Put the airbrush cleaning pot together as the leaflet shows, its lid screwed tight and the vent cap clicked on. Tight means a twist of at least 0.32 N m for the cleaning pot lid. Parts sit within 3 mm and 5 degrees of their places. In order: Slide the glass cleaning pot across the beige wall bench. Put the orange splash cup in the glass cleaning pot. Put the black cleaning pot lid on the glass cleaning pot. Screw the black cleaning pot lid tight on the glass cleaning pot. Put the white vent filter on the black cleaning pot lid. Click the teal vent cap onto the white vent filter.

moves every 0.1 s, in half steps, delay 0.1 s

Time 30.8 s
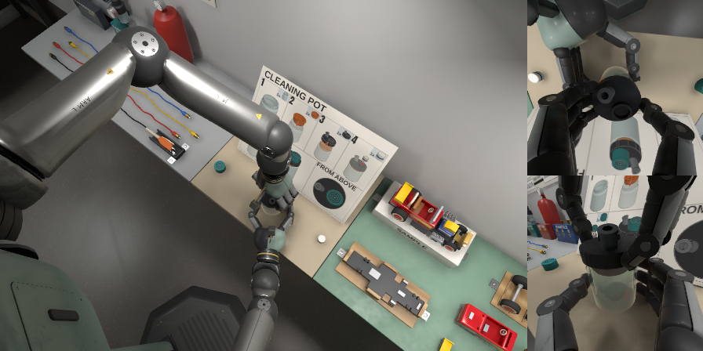C566 R496739334511510599599500489062t500457645i523536647m500536647r477536647e467686202 L497727335500600500422500563065t500544645i523467646m500461647r477469646e440612355

L501500493500604500500
L501500493501604502500e518494491
L501500493501604502500
L499500494500606500500e502512499
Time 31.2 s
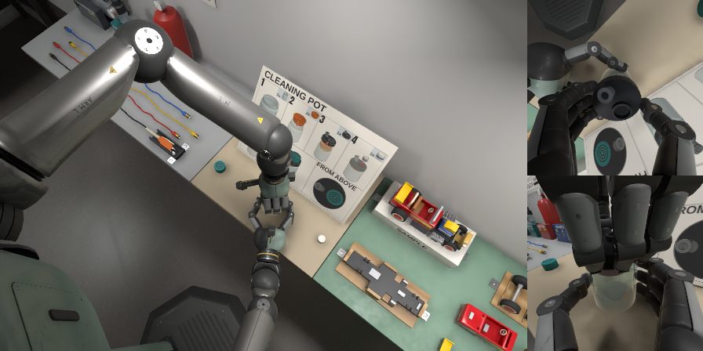C566 R496739334511510599599500489062t500457645i523537647m500536647r477536647e468687202 L497727334500600500499500600065t500544645i523467646m500461647r477469647e443607354

L499502494502602499500e496520502
L497502495502602499500e498516501
L497500495500604500500e502506499
L497502495500604500500e504506498
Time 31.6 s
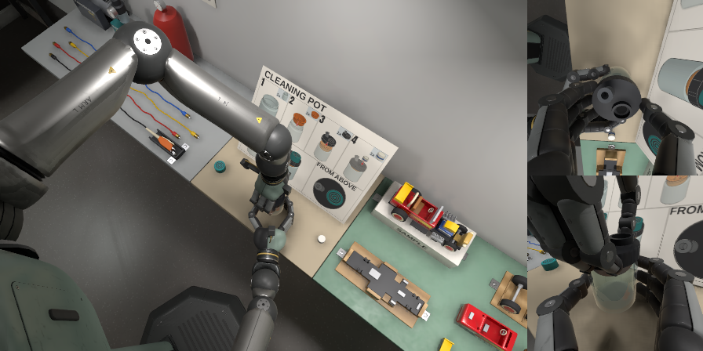C566 R496739334511510599599500489062t500457645i523536647m500536647r477536647e468687202 L496727334500600500569500572065t500544645i523467646m500461647r477469647e442609355

L498502496500606500500
L498500496500604500500e504504498
L497500495502604499500e498510501
L498502496499604498500e498506501
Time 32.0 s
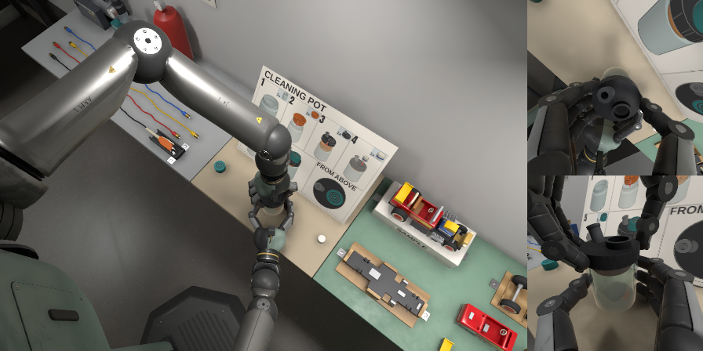C566 R496739334511510599599500489062t500457645i523536647m500536647r477536647e468686202 L496727334499600500600501503065t500544645i523467646m500461647r477469647e442608355

L498502496499604498500e496506502
L499502498500604500500
L499500498500604500500e502504499
L499502498500604500500e500510500
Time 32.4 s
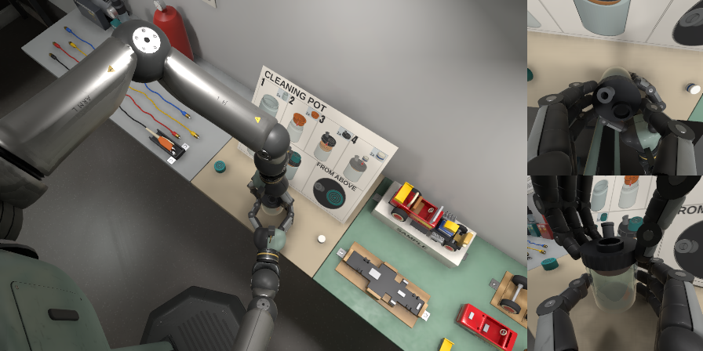C566 R496739334511510599599500489062t500457645i523536647m500536647r477536647e468686202 L495727335500600500573500432065t500544645i523467646m500461647r477469647e442608355

L499502498500604500500e500510500
L499502498500600500500
L499500498497582499500
L501500497498562501500t500478497i500513498m500514498r500508498
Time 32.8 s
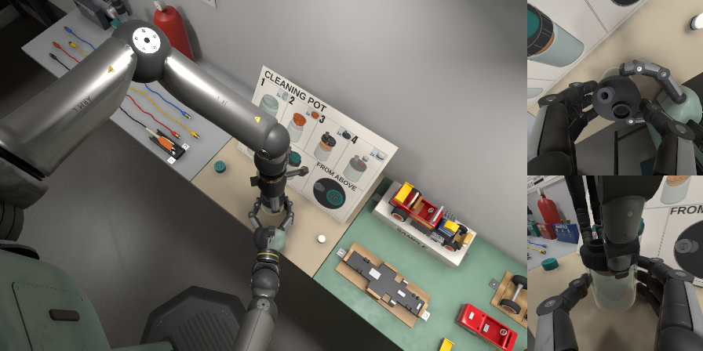C566 R496739334511510599599500489062t500457645i523536647m500536647r477536647e468687202 L496727335500600501515501401065t500544645i523467646m500461647r477469647e442608355

L500502496500532500500t500492500i500504500m500505500r500503500
Lt500501500i500499500m500499500r500499500
L498500496
L498502496498496501500t500501500
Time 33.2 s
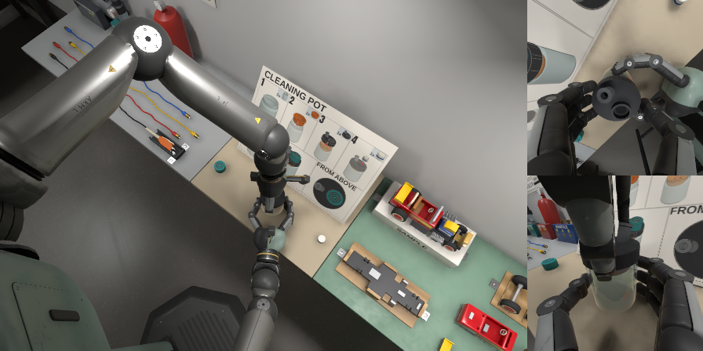C566 R496739334511510599599500489062t500457645i523536647m500536647r477536647e468687202 L496727335500600500486501401068t500545645i523465647m500459647r477467647e443606354

Lt500501500i500499500m500499500r500499500
L498500496500494500500t500503500i500498500m500498500r500497500
L498500496500482500500t500507500i500491500m500494500r500491500
L498500496500464500500t500509500i500484500m500490500r500484500
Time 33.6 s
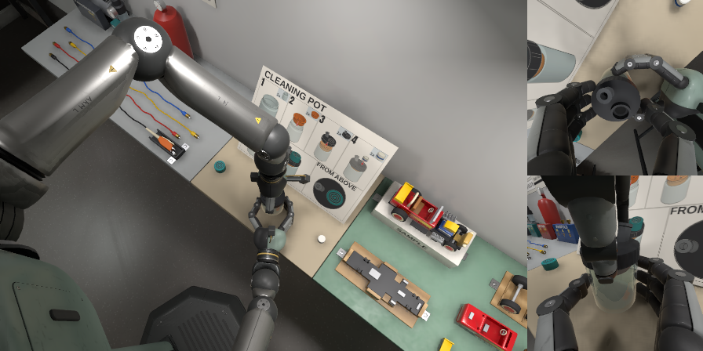C566 R496739334511510599599500489062t500457645i523536647m500536647r477536647e468687202 L496728335500600500490500400072t500547645i523463646m500457647r477465647e442606354

L498498496500436500500t500506500i500487500m500493500r500485500
L498498496500412500500t500502500i500493500m500497500r500491500
L498498496500400500500t500499500i500499500
L498498496502398499500t500498500
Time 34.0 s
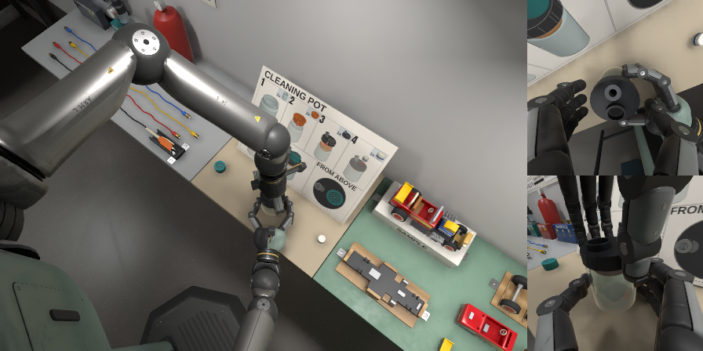C566 R496739334511510599599500489062t500457645i523536647m500536647r477536647e468687202 L496728335500600500532500405085t500553645i523450647m500450647r477451647e441610355

L500498496502398499500t500498500m500501500
L499500494500398500500
L500500496500398500500
L502498495502398499500
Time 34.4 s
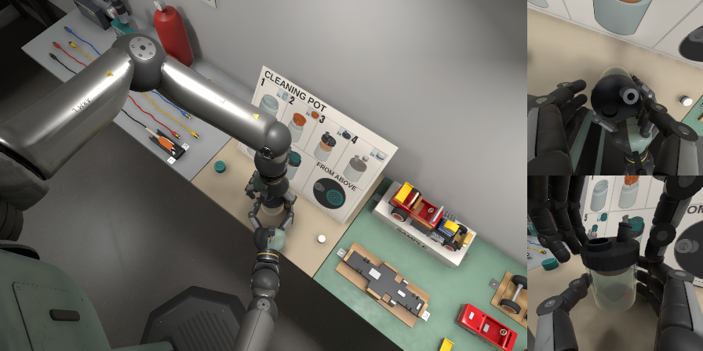C566 R496739334511510599599500489062t500457645i523536647m500536647r477536647e468687202 L496728334500600500593500463083t500551645i523451647m500451647r477451647e437616356

L503498496502396499500e496518497
L501498497500400500500
L501498497500400500500
L503498496500398500500
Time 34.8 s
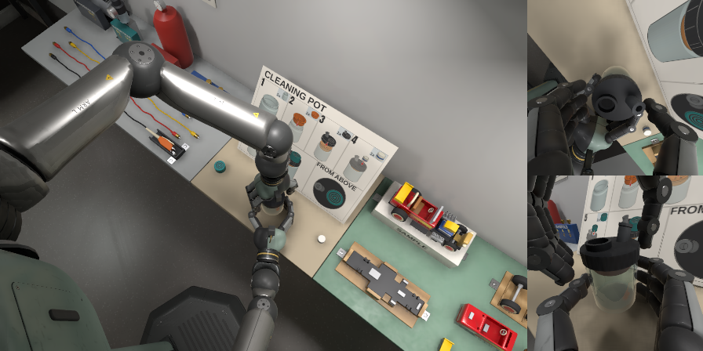C566 R496739334511510599599500489062t500457645i523536647m500536647r477536647e468686202 L496728334500600500593500538083t500551645i523451647m500451647r477451647e436620356

L502500499502398499500
L502500499502396499500
L502498499500398500500
L500498500500398500500
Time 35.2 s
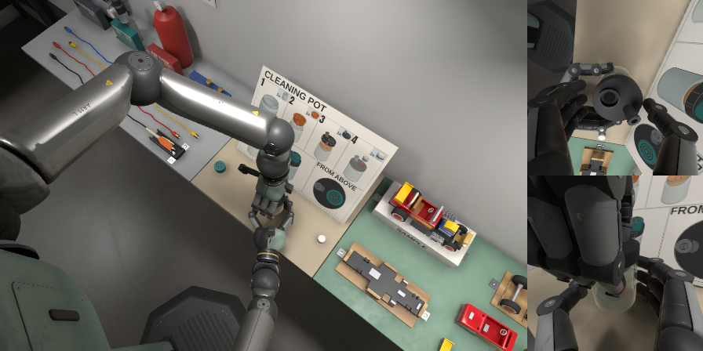C566 R496739334511510599599500489062t500457645i523536647m500536647r477536647e468686202 L497728334500600500540500592083t500551645i523451647m500451647r477451647e434626356

L500498500502400499500e498512496
L500498500502398499500e506494499
L501498502500398500500
L500498500500400500500e504498498
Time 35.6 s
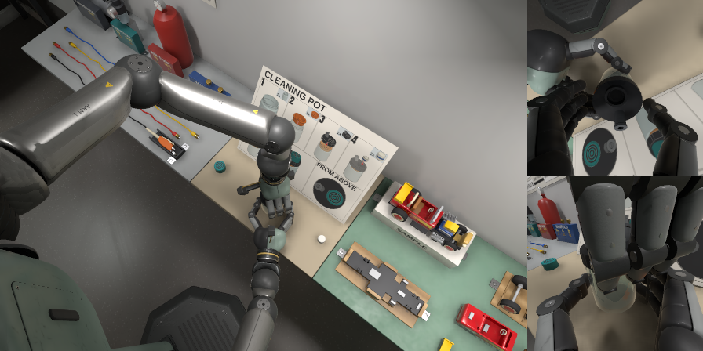C566 R496739334511510599599500489062t500457645i523536647m500536647r477536647e468686202 L497728334500600500465500594083t500551645i523451647m500451647r477450647e433628355

L498500501500398500500r500501500
L498500501500398500500e499506498
L496500502500398500500e503496501
L498496501502402499500t500498500i500502500m500501500
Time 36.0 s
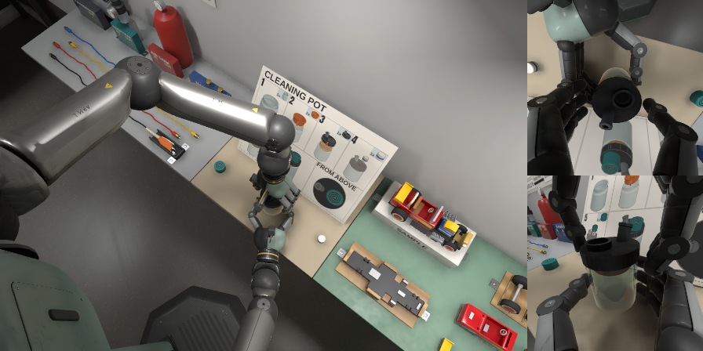C566 R496739334511510599599500489062t500457645i523536647m500536647r477536647e468686202 L497728335500600499410500543083t500551645i523451647m500451647r477451647e433629355

L497498499502420499500t500495500i500505500m500505500r500504500e499506498
L497500499500442500500t500492500i500508500m500508500r500508500e504494500
L499498498500470500500t500489500i500510500m500511500r500511500
L499498498500490500500i500512500m500512500r500512500
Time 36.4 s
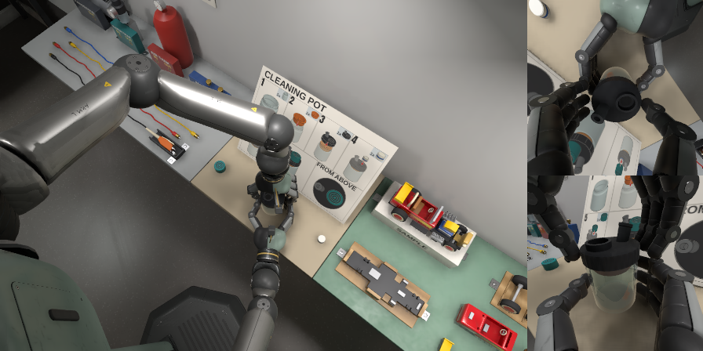C566 R496739334511510599599500489062t500457645i523536647m500536647r477536647e468686202 L497728335500600500400500491073t500547645i523456647m500456647r477455647e433628356

Lt500502500i500501500m500500499r500500499
Lt500492500i500502500m500504500r500502500
Lt500481498i500506499m500509499r500505499
Lt500474496i500511499m500513499r500511499
hold
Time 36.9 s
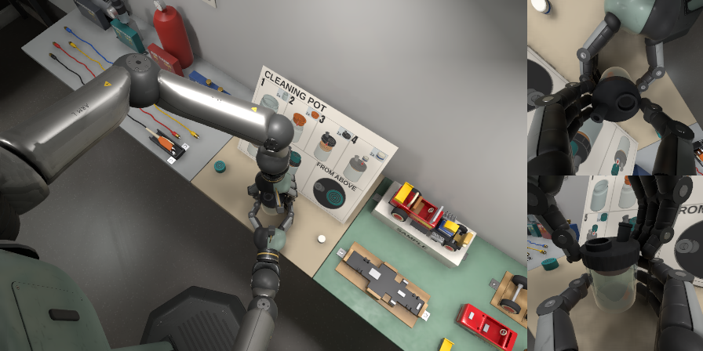C566 R496739334511510599599500489062t500457645i523536647m500536647r477536647e468687202 L497728335500600500401500490067t500544645i523463646m500459647r477462647e433627356

Lt500471493i500515498m500522497r500512498
L503498496500504500500
L503498496500520500500
L503498496500542500500
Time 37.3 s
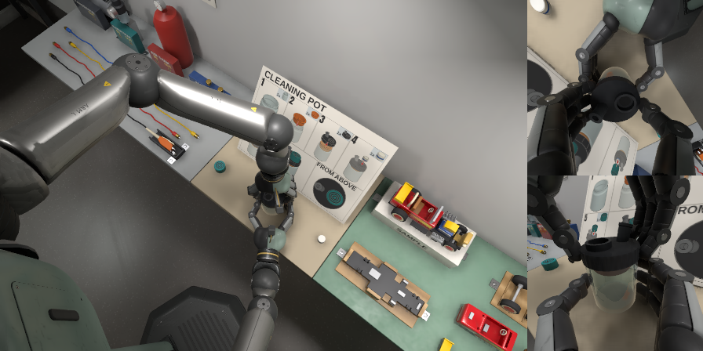C566 R496739334511510599599500489062t500457645i523536647m500536647r477536647e468687202 L496728335500600500400500490065t500542645i523465646m500459647r477467646e433627356

L504498495500568500500e512482498
L503498494500590500500
L503498494500598500500
L503498494500600500500
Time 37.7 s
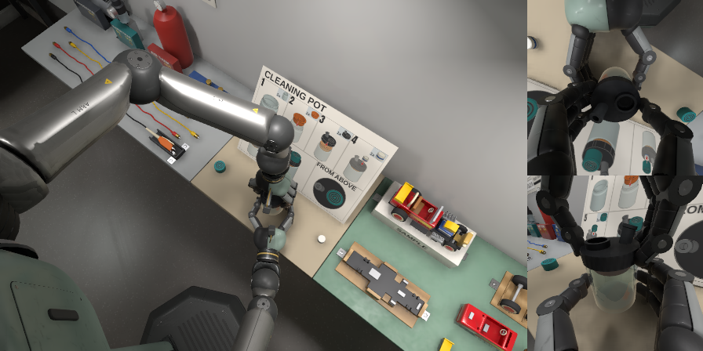C566 R496739334511510599599500489062t500457645i523536647m500536647r477536647e468686202 L497728335500600500404500528065t500542645i523465646m500460647r477467646e434624356

L502498492500602500500e519476497
L502498492500602500500
L502498492500600500500
L502498490500602500500
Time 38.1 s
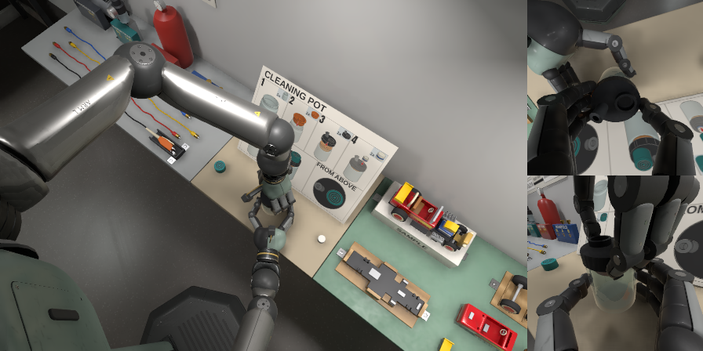C566 R496739334511510599599500489062t500457645i523536647m500536647r477536647e468686202 L497728335500600500455500589065t500542645i523465646m500460647r477467646e437620356

L500498491500600500500
L500498491500602500500e520472494
R496502497 L500498491500600500500
L500498491498600501500
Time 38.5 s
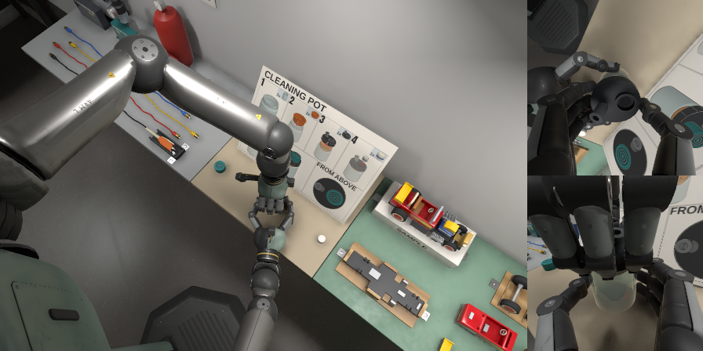C566 R496739334511510599599500489062t500457645i523536647m500536647r477536647e468687202 L497728335500600501528499596065t500542645i523465646m500460647r477468646e439615355

L498498492498602501500
L498498492500602500500
L496498493500600500500
L496498493498602501500e507492496
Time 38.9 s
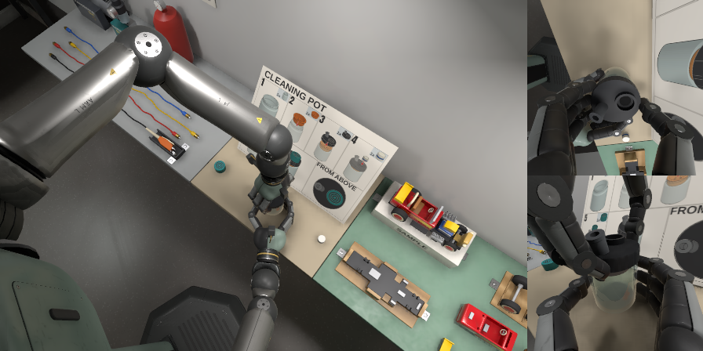C566 R496739334511510599599500489062t500457645i523536647m500536647r477536647e468687202 L496728334500600500580500560065t500542645i523465647m500460647r477468646e442610355

L497498495498600501500e498508501
L495498496500600500500
L495498496500600500500e500504500
L496498497498598501500
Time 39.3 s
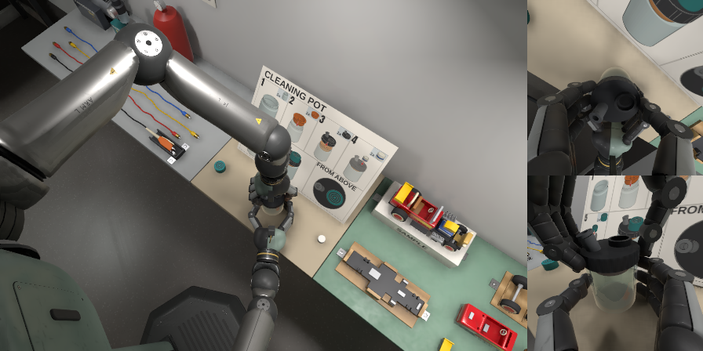C566 R496739334511510599599500489062t500457645i523536647m500536647r477536647e468687202 L496728334500600500598500481065t500542645i523465647m500459647r477467646e442609355

L496498497498584501500e502502499
L498496496500566500500e500506500
L499496498500550500500
L499496498500538500500
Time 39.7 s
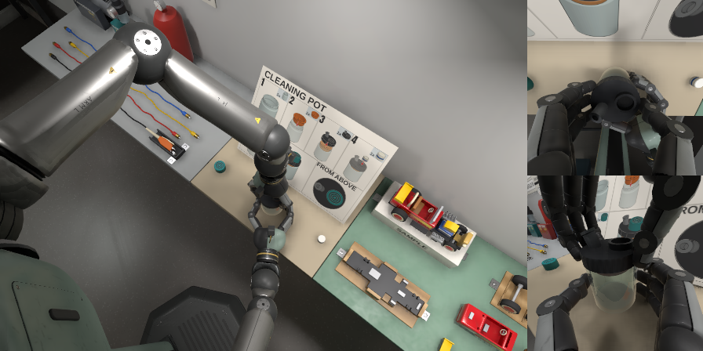C566 R496739334511510599599500489062t500457645i523536647m500536647r477536647e468686202 L496728334500600500573500431065t500542645i523465647m500459647r477467646e441610355

L499496498500532500500
L499496498500532500500e502504499
L499496498500532500500e498512501
L499496498500532500500
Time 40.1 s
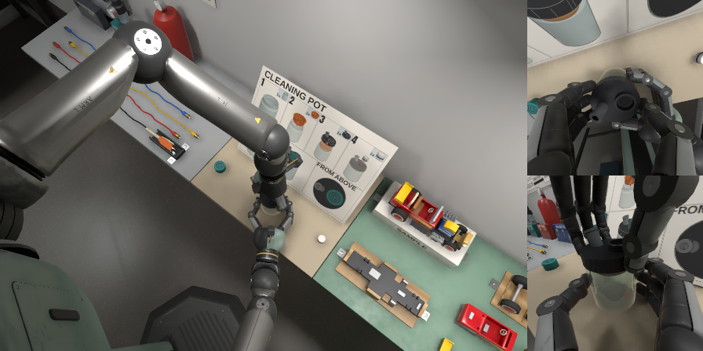C566 R496739334511510599599500489062t500457645i523536646m500536646r477536646e468686202 L496728335500600500548500412065t500542645i523464647m500459647r477467646e441609355

R499498498500500500500 L499498498500496500500
hold
hold
hold
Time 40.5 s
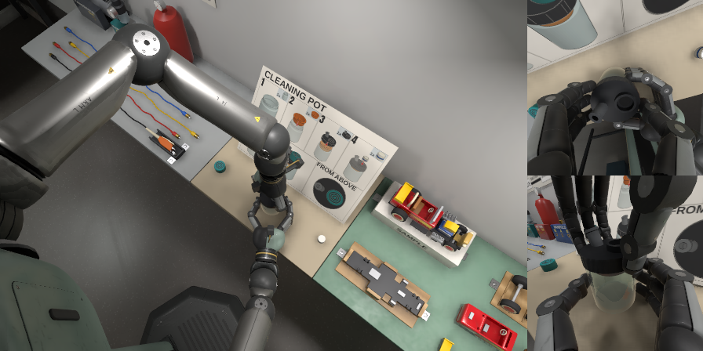C566 R496739334512510599599500488062t500457645i523536646m500536646r477536646e467687202 L496728335500600500545500411065t500542645i523465647m500459647r477467646e441610355

hold
Lt500477496i500512498m500518498r500508499
Lt500491499i500505499m500507499r500503499
Lt500501500i500499500m500499500r500499500
hold
Lt500501500i500499500r500499500
Li500499500m500499500r500499500
Lt500502500i500497500m500498500r500497500
L498496496t500506500i500492500m500494500r500491500
L498484496t500511500i500488500m500491500r500484500
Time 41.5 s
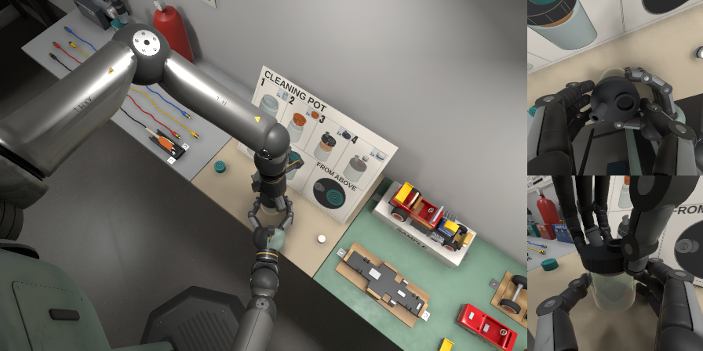C566 R496739334511510599599500488062t500457645i523536646m500536646r477536646e467687202 L496728335500600500545500411070t500544645i523462647m500457647r477465646e441610355

L499468498t500512500i500487500m500489500r500484500
L497452499t500507500m500493500r500489500e496464505
L494444501t500503500m500497500e493464508
L489440506m500501500e482464512
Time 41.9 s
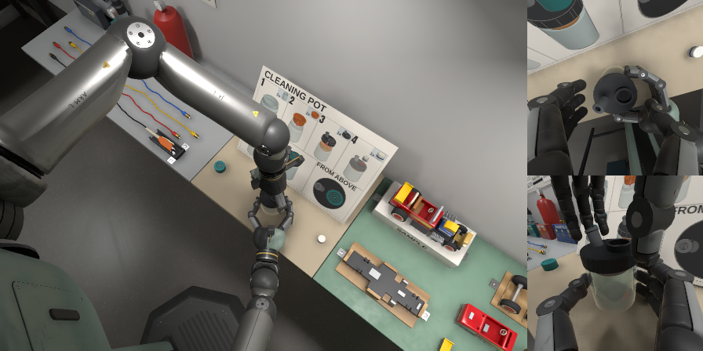C566 R496739334511510599599500488062t500457645i523536646m500536646r477536646e467686202 L496724335500600500545500411089t500554645i523450647m500447647r477450646e439606356

L482440512
L478444514
L478452514
L483464511
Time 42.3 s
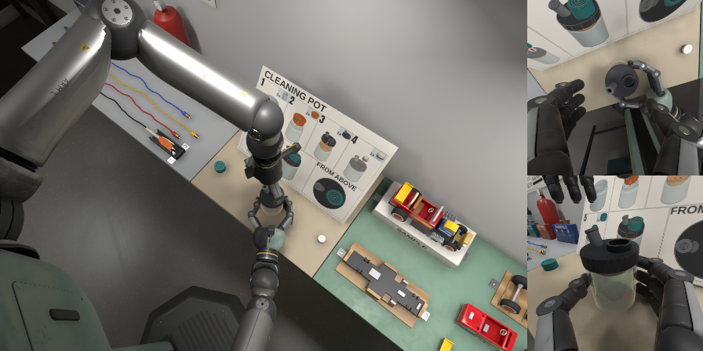C566 R496739334511510599599500488062t500457645i523536646m500536646r477536646e467687202 L492710338500600500545500411090t500555645i523448647m500447647r477447646e433598360

L488476507
L494486501
hold
hold
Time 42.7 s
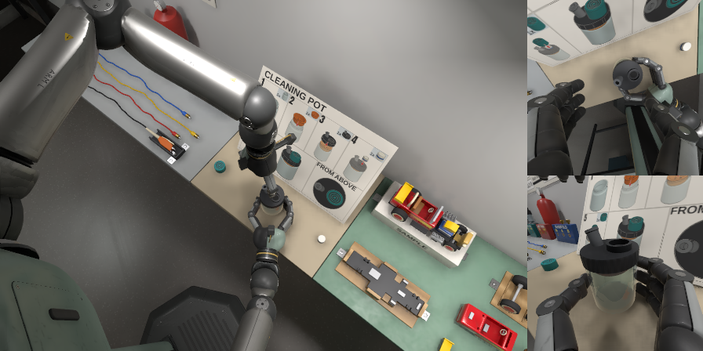C566 R496739334511510599599500488062t500457645i523536646m500536646r477536646e468687202 L489705340500600500545500411090t500555645i523448647m500447647r477447646e429595361

hold
Lt500501500i500497500m500499500r500497500
Lt500506501i500484499m500494500r500489499
Lt500514501i500470495m500486500r500467494
Lt500518500i500459487m500482500r500459488
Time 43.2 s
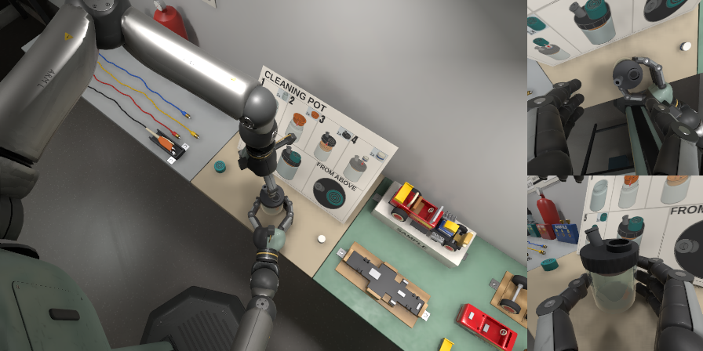C566 R496739334511510599599500488062t500457645i523536646m500536646r477536646e467687202 L489705340500600500545500411096t500558645i523439647m500444647r477441646e429595361

Lt500513500i500464483m500484499r500467487
Li500479487m500491499r500482489
Lt500505499i500491493r500492494
Li500496497r500495496
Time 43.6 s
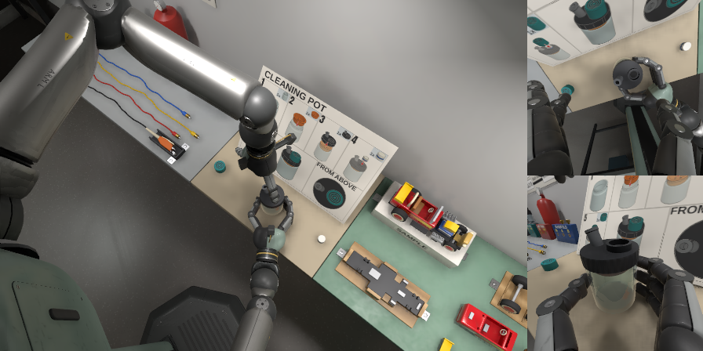C566 R496739334511510599599500488062t500457645i523536646m500536646r477536646e467687202 L489705340500600500545500411126t500572646i523401632m500426646r477405636e429595361

Lr500496496
L503498494500490500500t500497500m500504500r500495495
L508498489501470497500t500492500m500508500r500496496
L516498483501446497500t500489500m500510500
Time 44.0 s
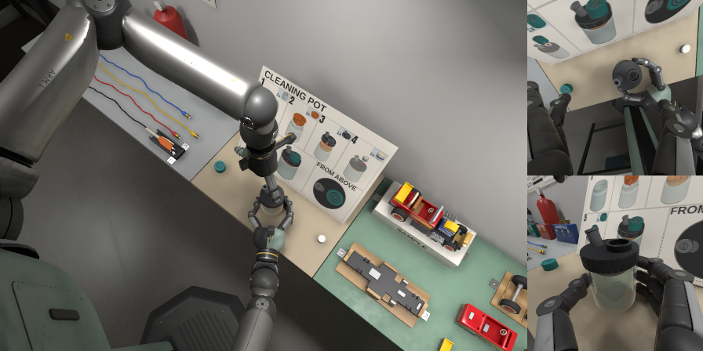C566 R496739334511510599599500488062t500457645i523536646m500536646r477536646e467687202 L490705339500600500550500413126t500573645i523398629m500428647r477400631e430595361

L522498477500424496500t500489500m500511500
L529498473500408496500t500491500m500511500
L531500470498400496500t500493500m500511500
L532500467497396495500t500494500m500511500e526518489
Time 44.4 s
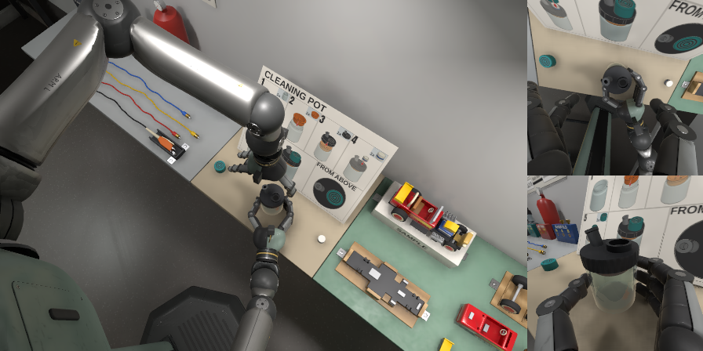C566 R496739334511510599599500488062t500457645i523536646m500536646r477536646e467687202 L495705335503600500590498456102t500561646i523397629m500441647r477398629e432599360

L531498468496398493500t500494499m500511500
L531496470496398493500t500494499m500512500
L530498471495396496500t500493499m500512500
L531500470494396494500t500492500m500512500
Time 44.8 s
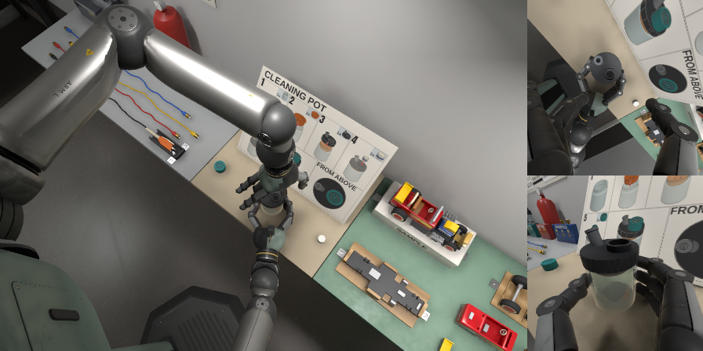C566 R496739334511510599599500488062t500457645i523536646m500536646r477536646e468686202 L502705329506600501595494531082t500555645i523397629m500455647r477398629e436604358

L529500469492398493500t500491500m500512500
L529500469492396493500t500491500m500512500
L530500471490396494500t500491500m500505500e525524482
L530502471490398494500t500491500m500505500e521520484
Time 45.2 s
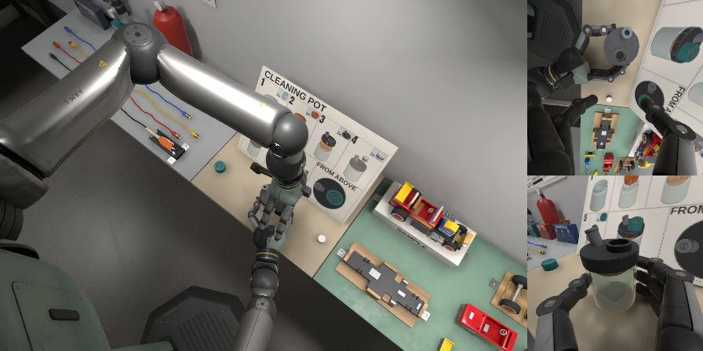C566 R496739334511510599599500488062t500457645i523536646m500536646r477536646e467686202 L509705323510599501546495589060t500546645i523397629m500468647r477398629e441610355

L528506472490398494500t500491500m500504500e521514484
L524510473489398492500t500490500e521508484
L524512476487396493500t500489500m500502500
L522514477486398494500t500494499i500502501m500510498r500501501
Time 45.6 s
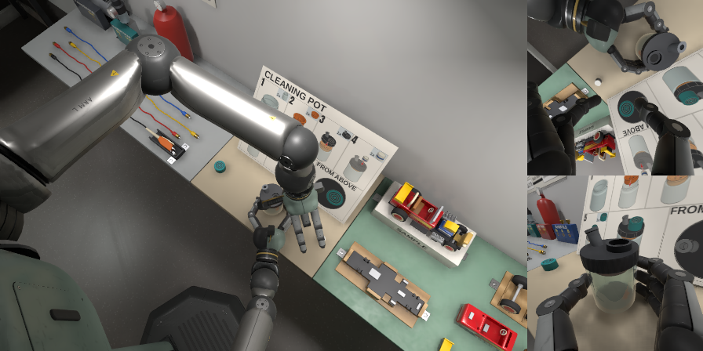C566 R496739334511510599599500489062t500457645i523536646m500536646r477536646e467687202 L515707317514599502470503595047t500536645i523397629m500472647r477398629e445613352

L522520477485398492500t500499500i500501500m500501500r500499500
L520522478485398492500t500498500i500499500m500499500
L517526480485398492500t500497500
L516528483484400491500i500499500e503538485
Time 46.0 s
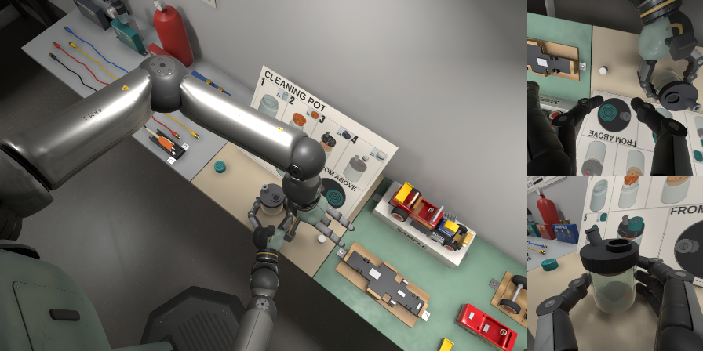C566 R496739334511510599599500489062t500457645i523536646m500536646r477536646e467687202 L520712313517599502413514547040t500532645i523398629m500474646r477397629e448621348

L516532483482400491500e502540483
L513534482480398492500e500544482
L513536482479398491500
L514534484479400491500
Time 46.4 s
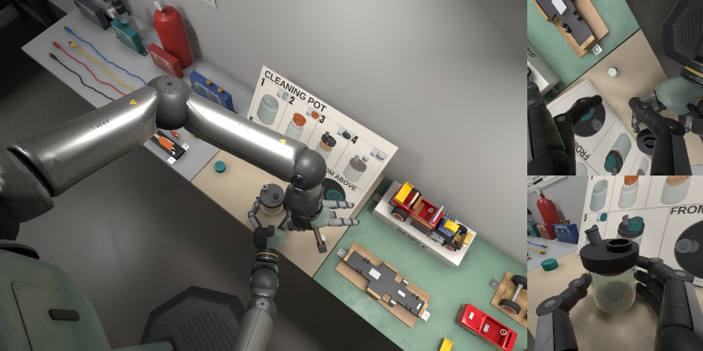C566 R496739334511510599599500489062t500457645i523536646m500536646r477536646e468686202 L524719310521598502406520472039t500530645i523397629m500473646r477397629e448630345

L513536486479400491500
L511534487480410492500
L507528492483428493500
L507524492486440494500e489544479
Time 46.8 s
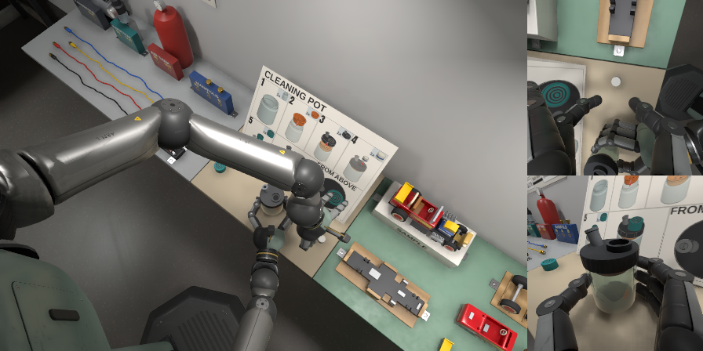C566 R496739334511510599599500489062t500457645i523536646m500536646r477536646e468686202 L527727307524597502448515416039t500530645i523398629m500473646r477397629e446641340

L506522490487444493500e476576459
L507526492486442494500e462604436
L503530496484440495500e458604425
L499526498489450497500e467576438
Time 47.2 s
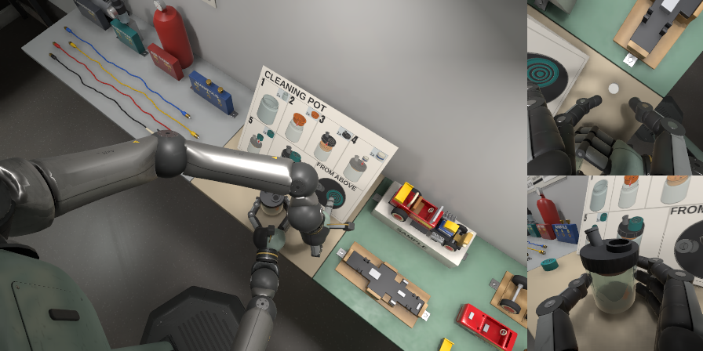C566 R496739334511510599599500489062t500456645i523536646m500536646r477536646e468686202 L529732306526596502490505401039t500530645i523398629m500473646r477397629e441656332

L500518500494464497500e478546458
L502506499496482497500e489520479
hold
hold
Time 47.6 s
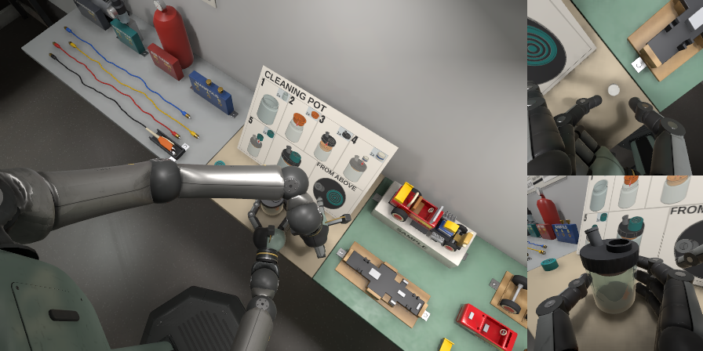C566 R496739334511510599599500489062t500456645i523536646m500536646r477536646e468686202 L529735306527596503513500401039t500530645i523398629m500473646r477397629e435668322

L499500498
hold
hold
hold
L502510499e497506495
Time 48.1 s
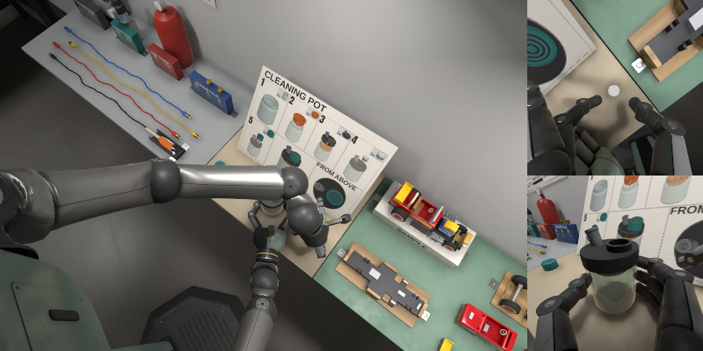C566 R496739334511510599599500489062t500456645i523536646m500536646r477536646e468686202 L529736306527596503512500401039t500530645i523398629m500473646r477397629e435668322

L504522503e495512487
L506532503e495514482
L509530504t500499500m500501500e496510484
L506528499t500495500m500505500e497508486
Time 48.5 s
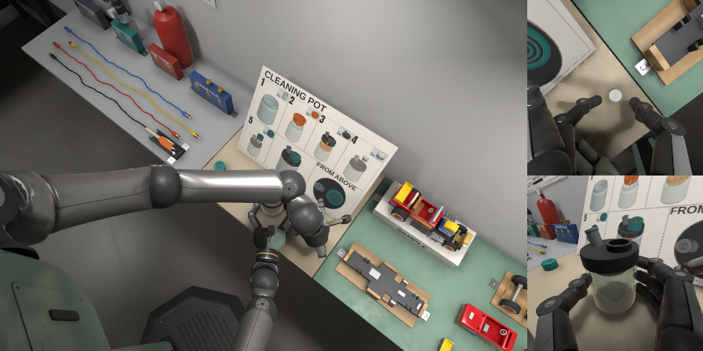C566 R496739334511510599599500489062t500456645i523536646m500536646r477536646e468687202 L530741307527596503512500401039t500530645i523398629m500473646r477397629e434670320

L505520497t500492500m500508500e500504491
L502510499t500489500m500511500e500502496
Lt500499500m500502500r500501501
Lt500495499i500501501m500507498r500503503
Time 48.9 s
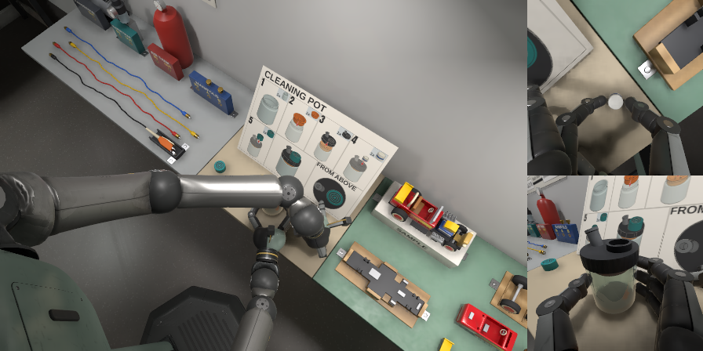C566 R496739334511510599599500489062t500456645i523536646m500536646r477536646e468686202 L531745308527596503512500401026t500523645i523398629m500479647r477397629e434671317

Lt500499500i500500499m500501500r500501500
Lt500495500m500504500
Lt500501500m500499500
L499498498t500497499i500499499m500505498r500498498
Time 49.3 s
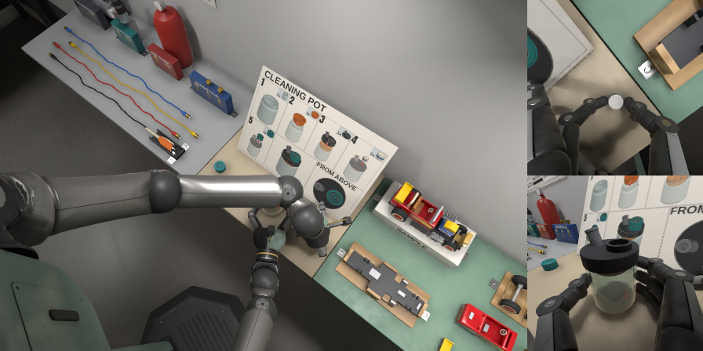C566 R496739334511510599599500489062t500456645i523536646m500536646r477536646e468686202 L531745308527596503512500401020t500520645i523400632m500483646r477401632e434672317

Lt500494498i500501500m500511496r500501500
Lt500491497i500504503m500514495r500503503
Li500506504m500512496r500505504
Lt500491497i500504503m500512496r500505503
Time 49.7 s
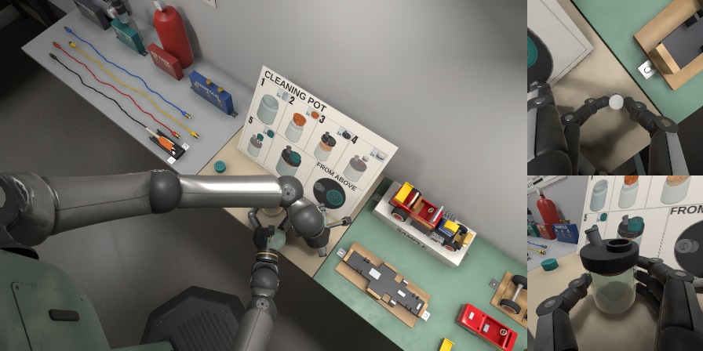C566 R496739334511510599599500489062t500456645i523536646m500536646r477536646e468686202 L531745308527596503512500401017t500520645i523405635m500485645r477404635e434672317

Li500502501r500505503
L499494498r500505503
L498476496i500499500r500507504e498506492
L495456496501502497500e491514482
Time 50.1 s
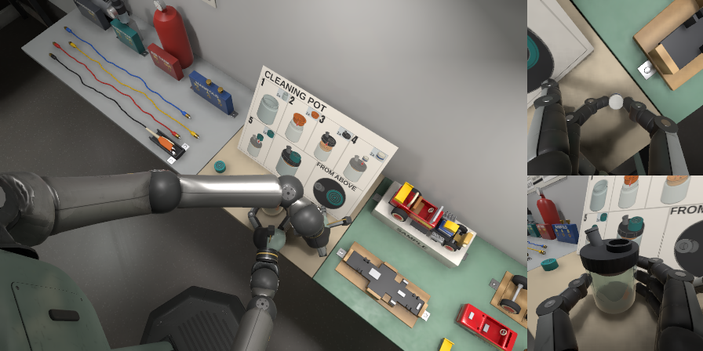C566 R496739334511510599599500489062t500456645i523536646m500536646r477536646e468686202 L531744308527596503512500401017t500520644i523414642m500485646r477411639e434671317

L482434500498508492500r500507504e468528474
L466416509497516486500i500500499r500506503e453532475
L450410522494522480500i500502501
L444412532493526479500i500504502e454510520
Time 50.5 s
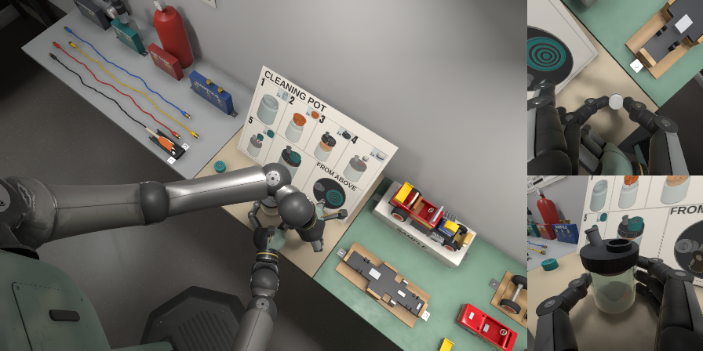C566 R496739334511510599599500489062t500456645i523536646m500536646r477536646e468686202 L528731308534594500506498400017t500519644i523412640m500485646r477418643e427677312

R499498498 L445416538495528482500i500506503r500503501e455474590
L450422538493528488500e455438637
L447422546490528494500i500505502e455412646
L445420550488530499500i500505502m500513495e458400631
